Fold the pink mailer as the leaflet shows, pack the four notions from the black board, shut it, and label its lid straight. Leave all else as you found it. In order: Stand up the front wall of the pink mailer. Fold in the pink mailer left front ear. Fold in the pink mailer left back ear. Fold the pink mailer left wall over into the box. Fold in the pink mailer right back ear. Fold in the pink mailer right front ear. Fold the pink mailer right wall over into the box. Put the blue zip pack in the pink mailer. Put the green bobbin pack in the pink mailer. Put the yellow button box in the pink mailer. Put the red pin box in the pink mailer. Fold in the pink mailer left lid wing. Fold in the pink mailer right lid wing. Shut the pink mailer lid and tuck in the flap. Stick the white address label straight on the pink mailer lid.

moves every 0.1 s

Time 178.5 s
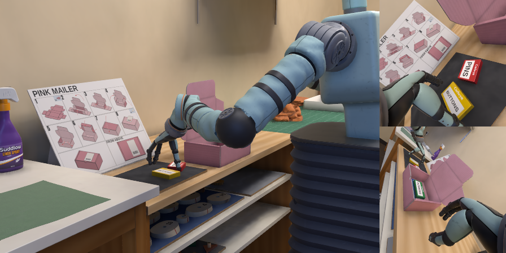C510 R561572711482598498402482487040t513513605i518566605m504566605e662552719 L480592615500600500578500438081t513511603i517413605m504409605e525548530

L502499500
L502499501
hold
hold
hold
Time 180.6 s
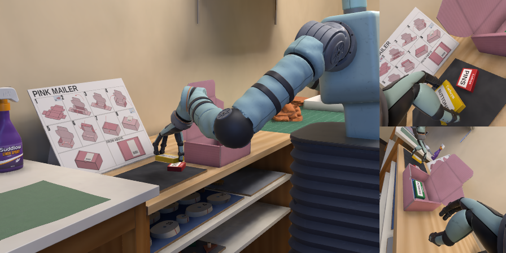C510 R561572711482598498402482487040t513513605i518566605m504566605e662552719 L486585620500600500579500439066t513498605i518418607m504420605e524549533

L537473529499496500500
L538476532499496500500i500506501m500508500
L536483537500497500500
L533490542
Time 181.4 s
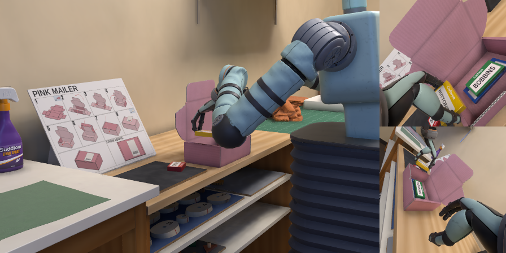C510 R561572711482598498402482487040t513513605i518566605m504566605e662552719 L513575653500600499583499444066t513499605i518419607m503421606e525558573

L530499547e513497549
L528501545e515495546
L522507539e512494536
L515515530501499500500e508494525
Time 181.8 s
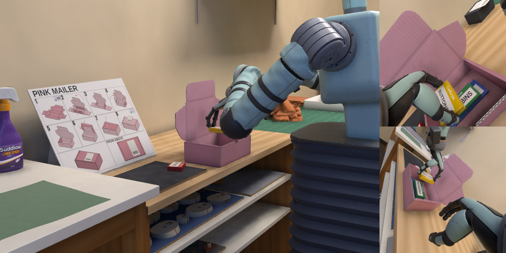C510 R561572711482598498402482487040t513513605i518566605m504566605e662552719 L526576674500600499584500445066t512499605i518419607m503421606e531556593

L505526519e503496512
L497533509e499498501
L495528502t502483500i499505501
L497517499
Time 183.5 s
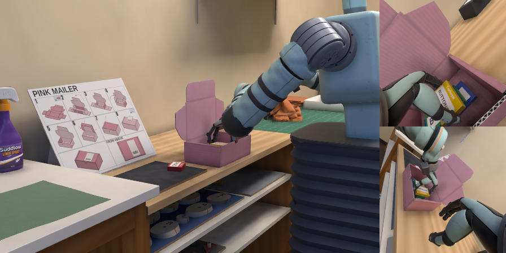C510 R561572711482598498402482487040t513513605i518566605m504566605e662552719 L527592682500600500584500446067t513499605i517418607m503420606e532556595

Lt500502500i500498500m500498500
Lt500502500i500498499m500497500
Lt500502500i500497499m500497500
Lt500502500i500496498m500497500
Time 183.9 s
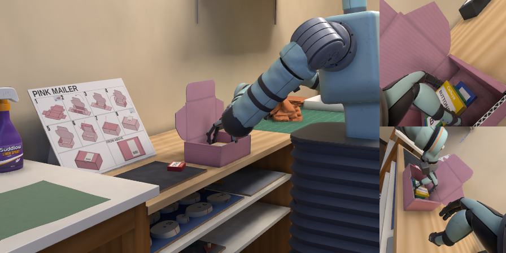C510 R561572711482598498402482487040t513513605i518566605m504566605e662552719 L527592682500600500584500446072t513502605i517418606m503417606e532556595

Li500495498
Lt500503500m500497500
Lt500504500i500495499
L500494498
L500487498
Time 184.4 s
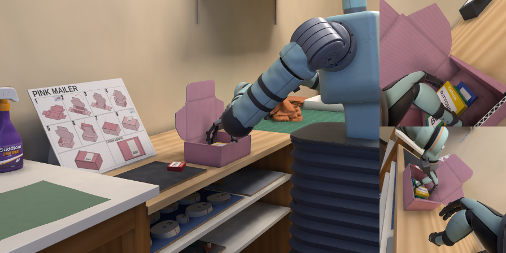C510 R561572711482598498402482487040t513513605i518566605m504566605e662552719 L527590681500600500584500446080t513507604i517414605m503414606e532556595

L502475496t500501500i501500500
L505462491
L499464479500498500500e496501493
L486478464499496500500e487502477
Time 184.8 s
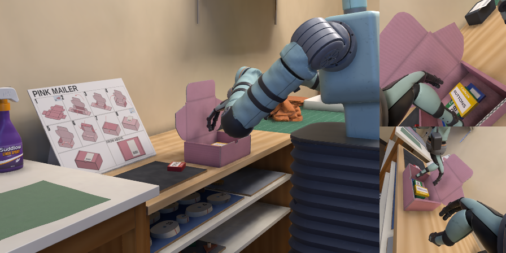C510 R562572711482598498402482487040t513513605i518566605m504566605e662552719 L526577675500600501585500448081t513507604i518414605m503414606e532556594

L476491453499495500500e486505464
L471496447500494500500e488507456
L470499446499493500500e490506453
L471500446499493500500i500499500e492502453
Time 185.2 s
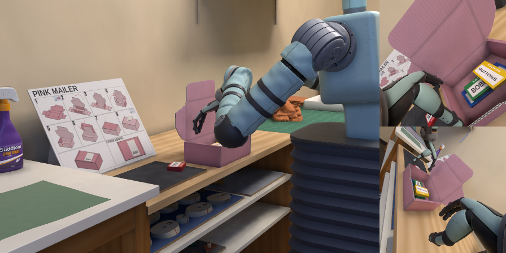C510 R561572711482598498402482487040t513513605i518566605m504566605e662552719 L514576652500600501590500456081t513507604i518414605m503414606e526559575

L469502450499492500500e493498454
L466506457499491500500
L463513468499489500500
L460521481499487500500
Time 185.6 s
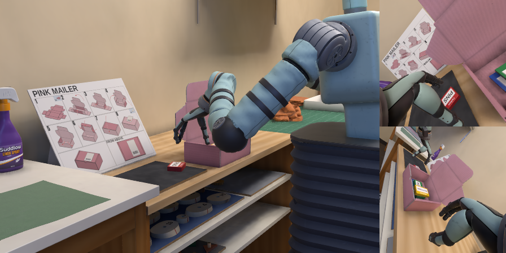C510 R561572711482598498402482487040t513513605i518566605m504566605e662552719 L499580636500600500595500470081t513507604i518413605m503414606e524557558

L465526491500488501500
L475529497500491501500
L486524499500495501500
L496510499
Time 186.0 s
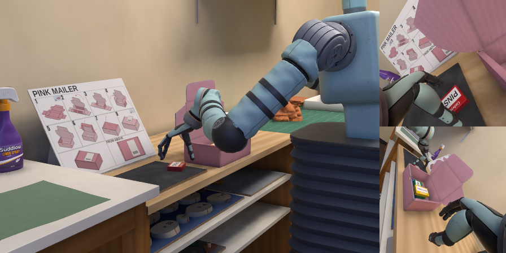C510 R561572711482598498402482487040t513513605i518566605m504566605e662552719 L489592635500600500598500481081t513507604i518413605m503414606e524557557

L500501499
hold
hold
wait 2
L501499500
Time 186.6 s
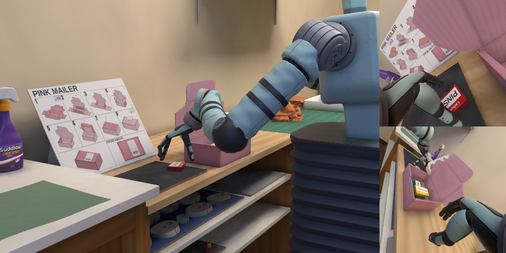C510 R561572711482598498402482487040t513513605i518566605m504566605e662552719 L489592635499600500598500480081t513507604i518413605m503414606e524557557

L502499500
hold
hold
hold
L500508499t500494500i500504500m500504499
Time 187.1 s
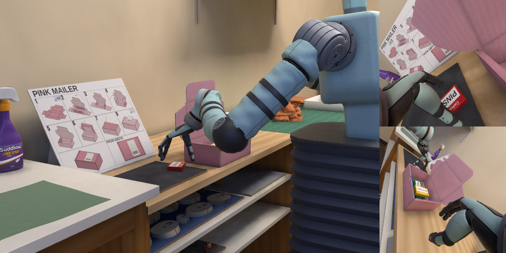C510 R561572711482598498402482487040t513513605i518566605m504566605e662552719 L489592635499600500598501480081t513507604i518413605m503414606e524558557

L500517499i500504500e499500498
L500514499i500503500m500504500e499499499
L500506499t499496500i500500499m500505500
Lt499495500i500498498m500506500
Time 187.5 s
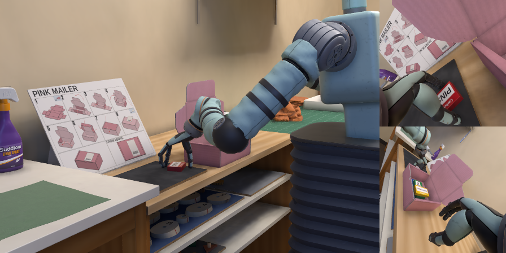C510 R561572711482598498402482487040t513513605i518566605m504566605e662552719 L489598635499600500598501480069t513501604i518421607m503419605e525558556

Lt500494500i500496498
Lt500495500i500492498m500505500
Lt500495500m500505500
Lt500495500m500505500
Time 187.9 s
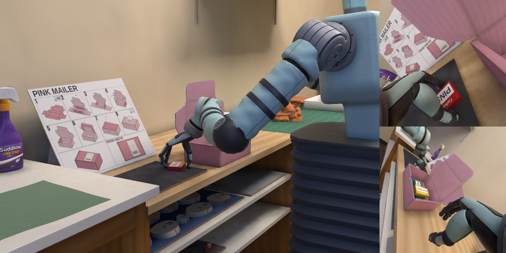C510 R561572711482598498402482487040t513513605i518566605m504566605e662552719 L489598635499600500598500480062t513495605i518416606m503425605e525558556

L500498499m500505500
L501493499t500496500m500505500
L501485499t500496500m500505500
L500470499t500496500m500505500
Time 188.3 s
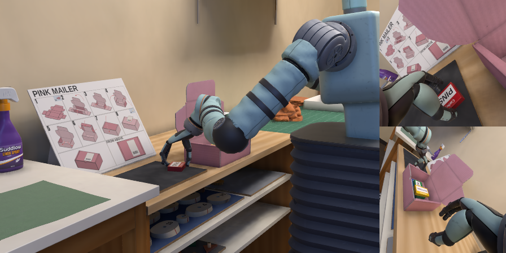C510 R561572711482598498402482487040t513513605i518566605m504566605e662552719 L489595635499600500598501481056t513490605i518413605m503431605e524557556

L502457499500501499500t500496500m500505500
L509457497500505499500t500497500m500505500e492492501
L516463495500509500500t500497500m500505500
L528475498500515500500t500497500m500505500
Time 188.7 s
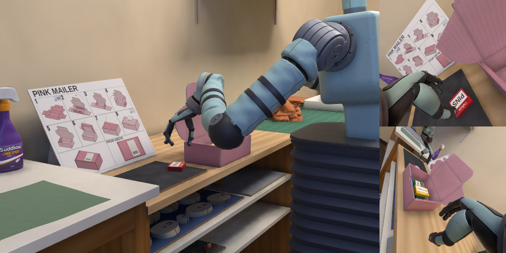C510 R561572711482598498402482487040t513513605i518566605m504566605e662552719 L491579634500600500597500475050t513487605i518413605m503436605e522555556

L538487506499519500500t500497500m500505500
L539495523499515500500t500497500m500505500
L535499539500510500500t500497500m500505500
L532501549500507499500t500497500m500505500
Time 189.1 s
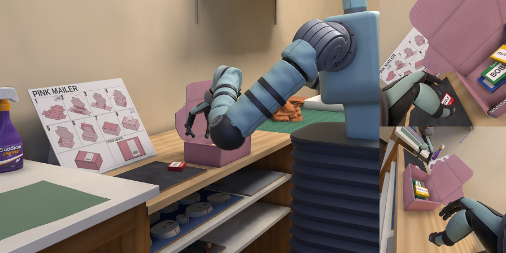C510 R561572711482598498402482487040t513513605i518566605m504566605e662552719 L508575644499600500588501453043t513483605i518413605m503443605e523557563

L531502551500505499500t500497500m500505500e507501549
L527505546501504500500t500497500m500505500e506498543
L521512539501504500500t500497500m500505500e506497533
L510524526t500497500m500505500e504498517
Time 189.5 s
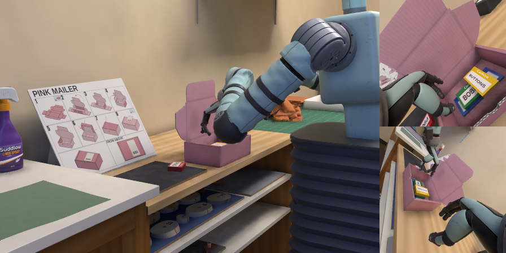C510 R561572711482598498402482487040t513513605i518566605m504566605e662552719 L519578663500600499585500448037t513481605i518413605m503448605e526557582

L499533513t500497500m500505500e501499503
L496530505t500497500m500505500
L498520500t500496500m500505500
L499509498m500505500
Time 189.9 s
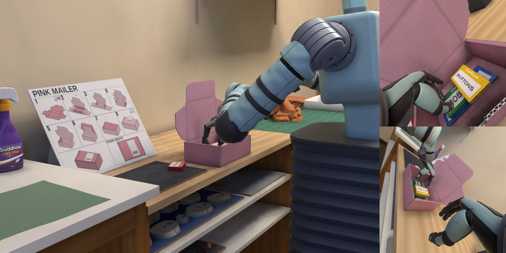C510 R561572711482598498402482487040t513513605i518566605m504566605e662552719 L519591669500600500584500446030t513477605i518413605m503455605e527557583

L500502498t500497500
Lt500497500
Lt500496500
hold
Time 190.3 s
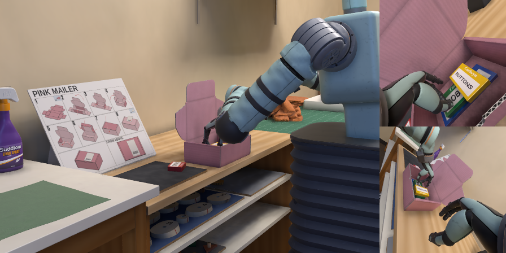C510 R561572711482598498402482487040t513513605i518566605m504566605e662552719 L519592669500600500584500446025t513473605i518413605m503458605e527557582

Lt500496500
Lt499496500
L500499498t499496500
Lt500496500
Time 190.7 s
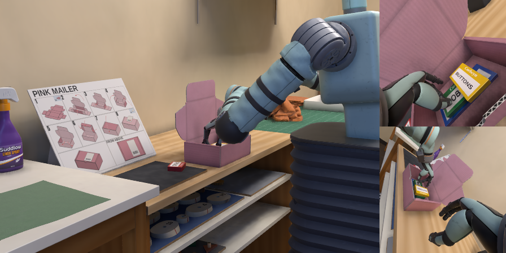C510 R561572711482598498402482487040t513513605i518566605m504566605e662552719 L519592669500600500584500446021t513469605i518413605m503458605e527558582

Lt500496500
L500498499t500496500
Lt500498499i500502501m500501500
Lt501493497i500506502m500503499
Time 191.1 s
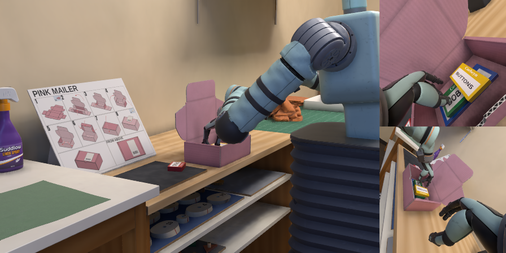C510 R561572711482598498402482487040t513513605i518566605m504566605e662552719 L519592669500600500584500446017t513465605i518413605m503458605e527558582

Lt500498500i500501500m500501500
Li500503500
Lm500499500
Li500503500
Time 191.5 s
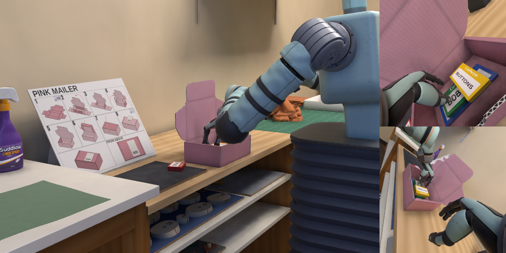C510 R561572711482598498402482487040t513513605i518566605m504566605e662552719 L519592669500600500584500446012t513463605i518418606m503458606e527557582

Li500503500
Li500503500
Li500503500
Li500503500
Li500503500
Li500503500
Li500503500
Li500503500
Li500503500
Li500503500
Li500503500
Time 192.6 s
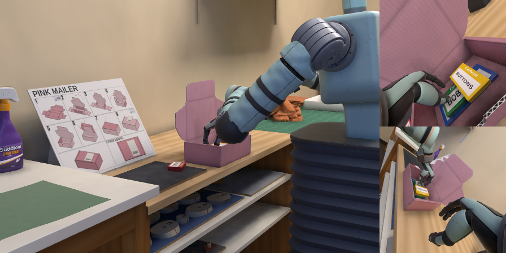C510 R561572711482598498402482487040t513513605i518566605m504566605e662552719 L519592669500600500584500446008t513463605i518427606m503458606e527558582

Li500503500
Li500503500
Li500503500
Li500504500
Lt500501500i500506500m500499500
L500494498t500513500i500513500m500490499
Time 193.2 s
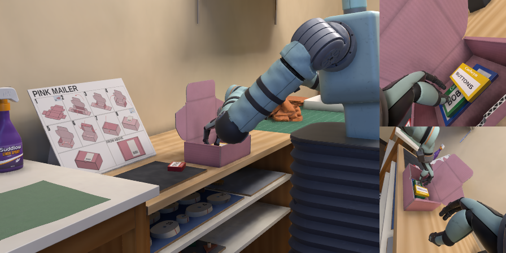C510 R561572711482598498402482487040t513513605i518566605m504566605e662552719 L519592669500600500584500446005t513463605i518434606m503458606e527558582

L500486498t500519500i500506500m500485501
L502474496t499522500i500497500m500483500
L505461491t499521499i500487499m501483500e498497503
L499464478500497500500t500520500i500483500m500482500e497500493
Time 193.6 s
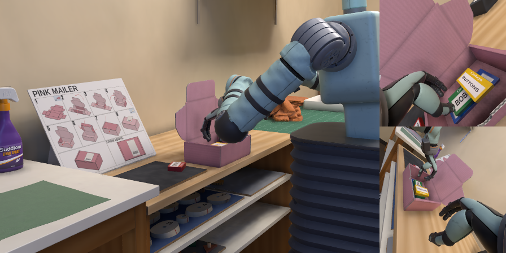C510 R561572711482598498402482487040t513513605i518566605m504566605e662552719 L520581667500600500584500446034t512484605i518435606m503440605e527557583

L487479464500494500500m500482500e496503477
L478491453499493500500t500509500i500493500e495504464
L474497448499492500500e495502457
L470502452500490500500e496500458
